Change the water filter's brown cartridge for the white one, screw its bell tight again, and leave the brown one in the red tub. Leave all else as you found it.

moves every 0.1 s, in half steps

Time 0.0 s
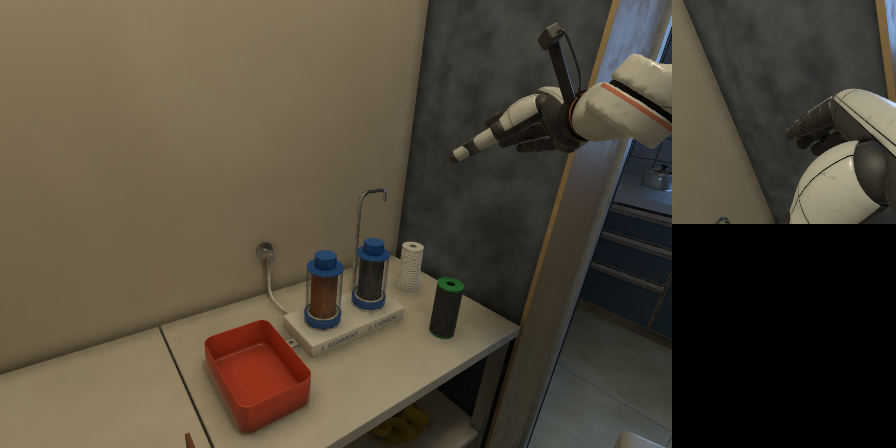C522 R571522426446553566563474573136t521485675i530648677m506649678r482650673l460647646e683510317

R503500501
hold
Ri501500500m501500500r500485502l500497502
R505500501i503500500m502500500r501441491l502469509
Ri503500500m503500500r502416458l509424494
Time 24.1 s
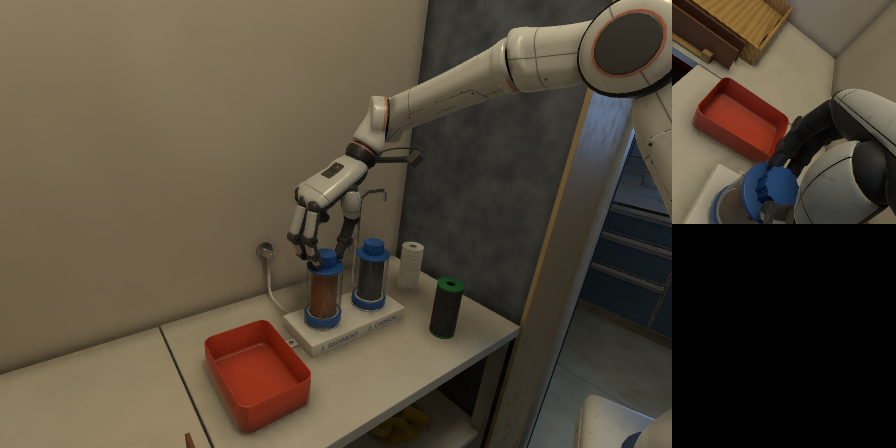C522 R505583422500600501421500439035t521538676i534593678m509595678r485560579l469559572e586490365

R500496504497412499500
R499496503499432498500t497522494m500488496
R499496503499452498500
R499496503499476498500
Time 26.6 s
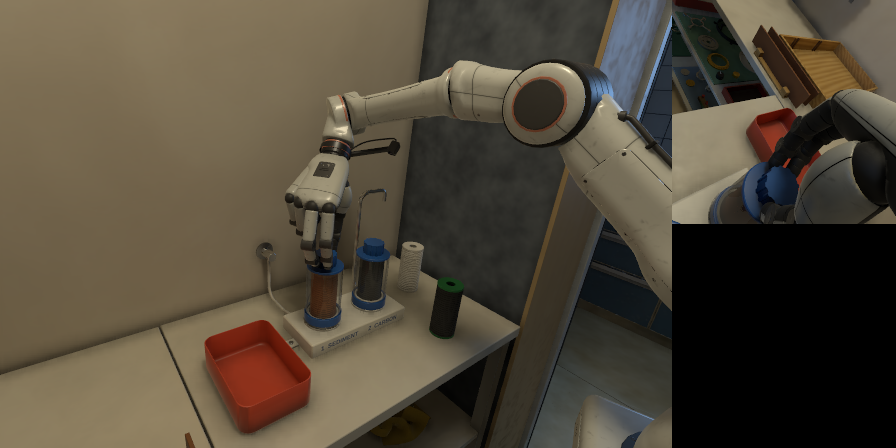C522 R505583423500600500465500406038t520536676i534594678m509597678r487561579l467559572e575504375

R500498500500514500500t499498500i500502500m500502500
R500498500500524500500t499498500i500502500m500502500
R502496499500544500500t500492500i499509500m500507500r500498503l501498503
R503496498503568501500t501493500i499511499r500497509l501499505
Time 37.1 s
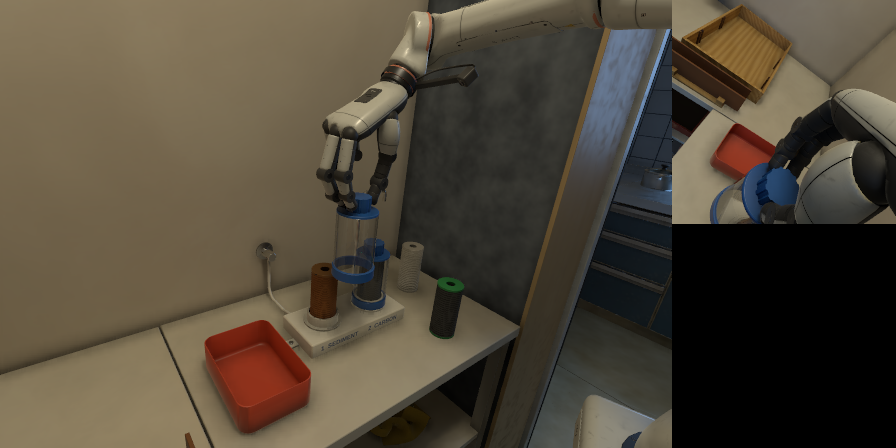C522 R519550407500600500416500445034t520537676i533592678m509594678r485561579l469559572e600477346

R535578458500518500500t504533489
R529586466499520498500
R525592471499520498500
R521592476500518500500
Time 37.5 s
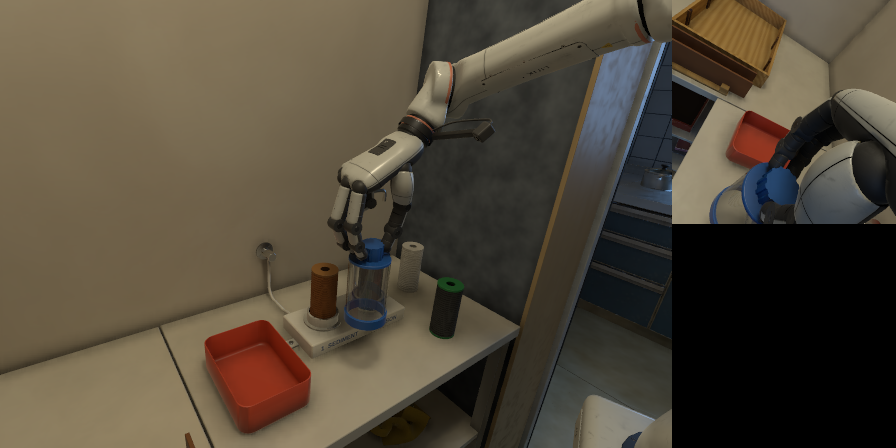C522 R524570400500600499409500459034t520537676i533592678m509594678r485561579l469559572e606474337

R518586480501514502500
R514572485501510502500
R508558490500506500500
R504538495
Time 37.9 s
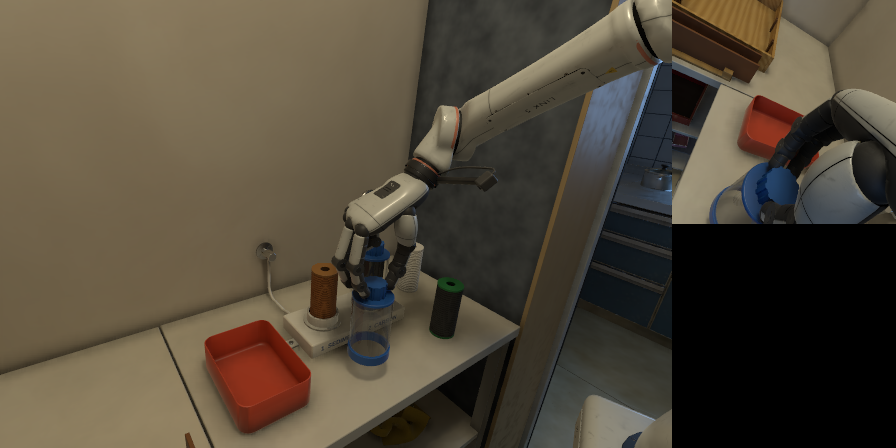C522 R527585397500600499406500465034t520537676i533592678m509594678r485561579l469559572e607474337

R502522499503502501500
R502508499
hold
hold
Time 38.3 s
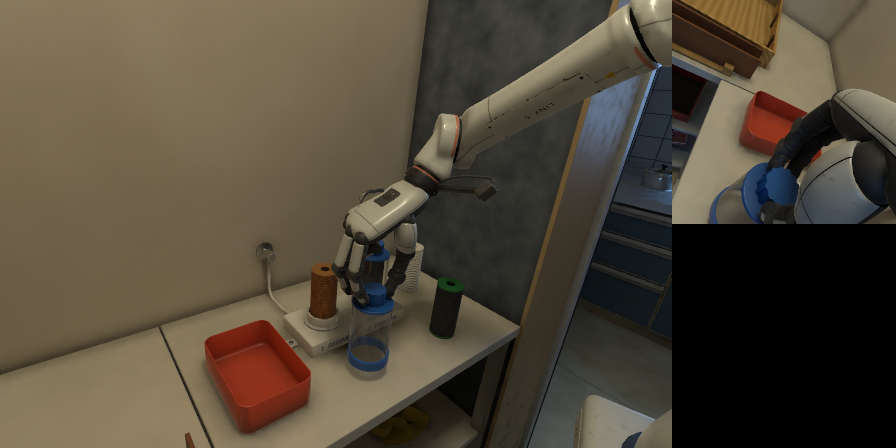C522 R527587397500600500406500466034t520537676i533592678m509594678r485561579l469559572e606474337

hold
hold
Rt504533490m499481492
R500498500
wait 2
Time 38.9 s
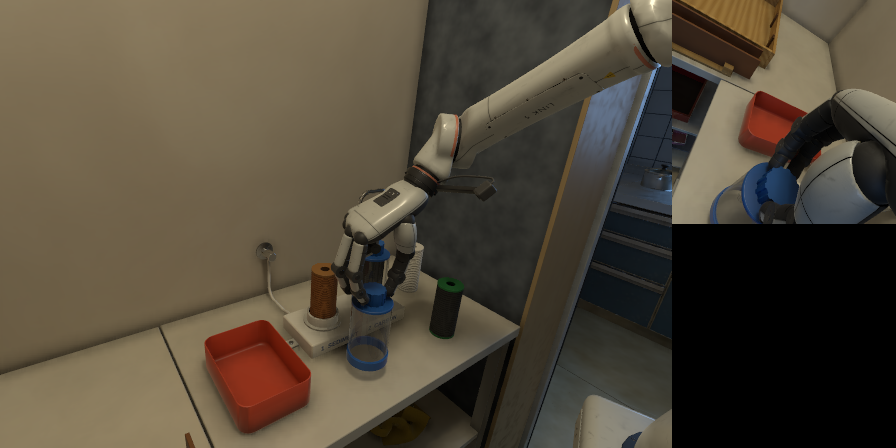C522 R526587397500600500406500466034t521537676i533592678m509594678r485561579l469559572e606474337

hold
R502502499
R502508499
R502516499
R502520499
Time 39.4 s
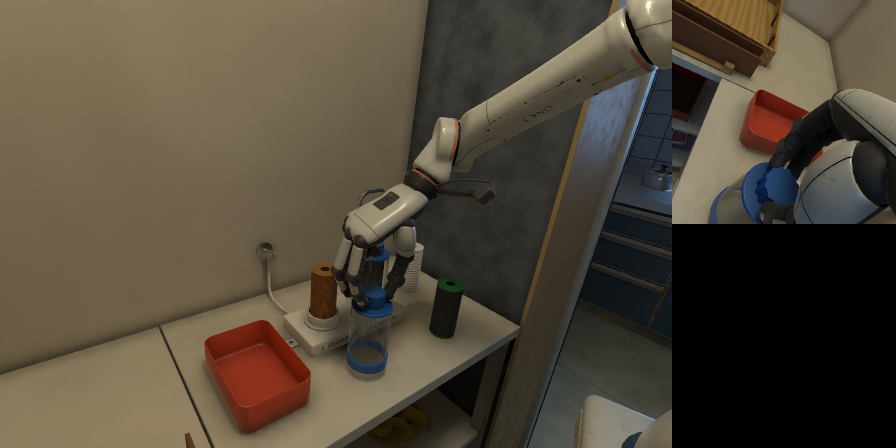C522 R526589397500600500406500466034t521537676i533592678m509594678r485561579l469559572e606474338

R502520499
R500518500
R502512499
R502506499
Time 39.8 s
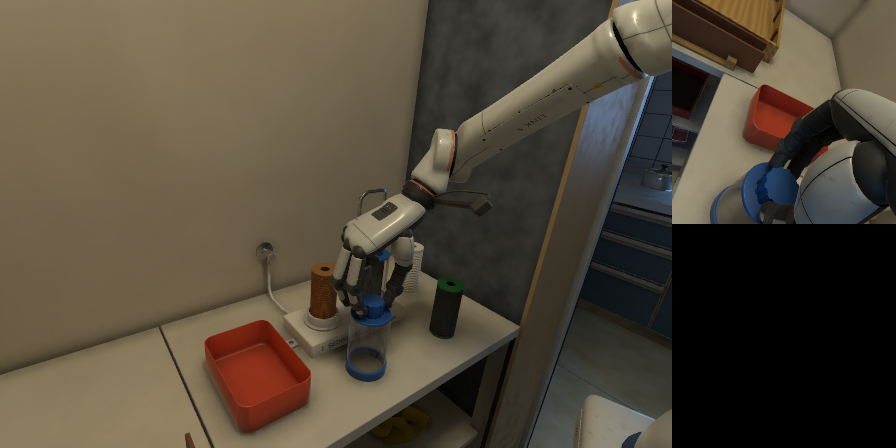C522 R526594397500600500406500466034t521537676i533592678m509593678r485561579l469559572e605475340

hold
hold
R502502499t501517496i499493498m500490496
R502502499500502500500t501500500i500499500m500499500l500500501
Rt500499500i500501500m500501500l500500501
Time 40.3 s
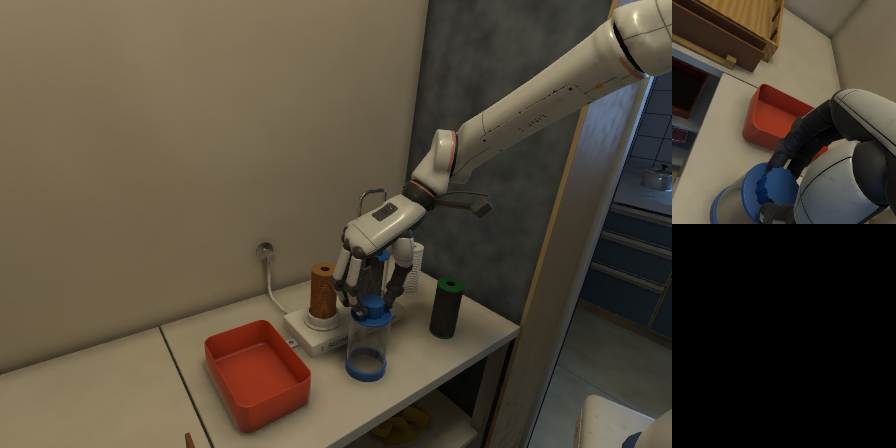C522 R526594397500600500406500467037t521535677i534593678m509594678r485561579l468559572e605475340

R502500499500502500500t500499500i500502500m500502500l501500500
R502498499t500499500i500502500m500502500l501500500
R502494499500502500500t500498500i500503500m500503500
R502486499t500492500i500509500m500509500r501497504l501497503
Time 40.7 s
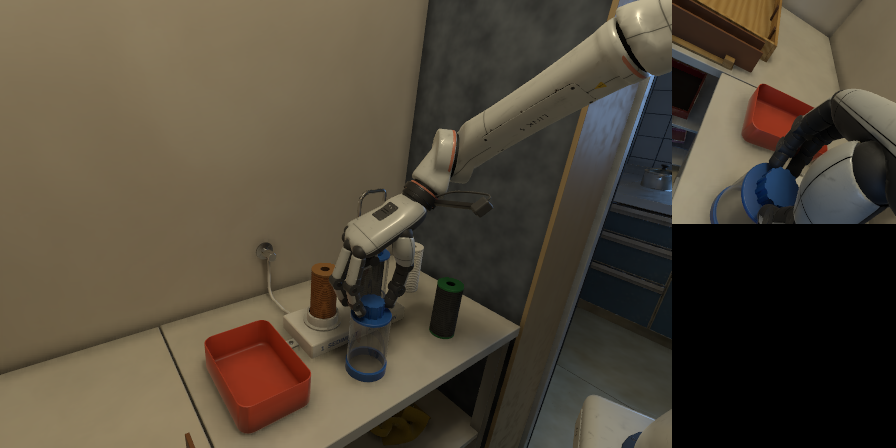C522 R526593397500600500405500468042t521533677i534596678m509597678r485561579l468559572e605475340

R500474500500502500500t500488500i500514500m500513500r501496505l500498504
R498458504503502501500t500486500i500516500m500515500r500499507l501497508
R492444507505502501500t500491500r500499505l501499505
R481436518511502503500
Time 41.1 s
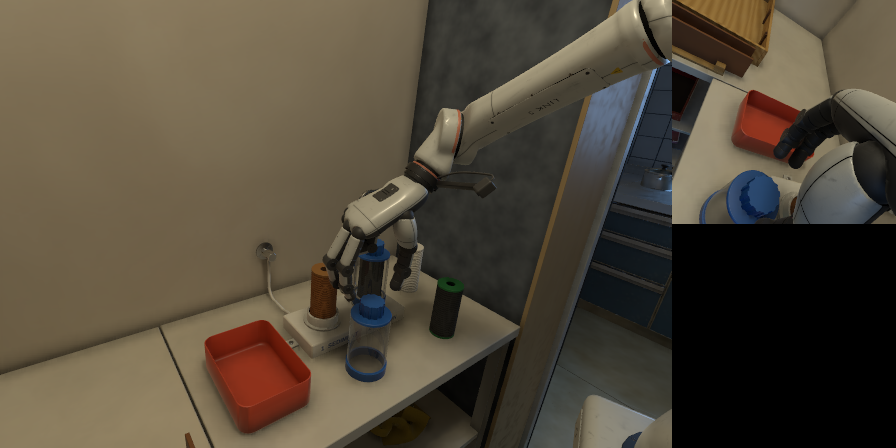C522 R525583399499600503405500469073t521519677i534613678m509614678r486558587l469556580e607474336

R468436533517504506500r500500503l501500502
R455450546525506506500r500500503l501500502
R448466557530506508500r500500503l501500502
R444492562531506509500r500500503l500500503
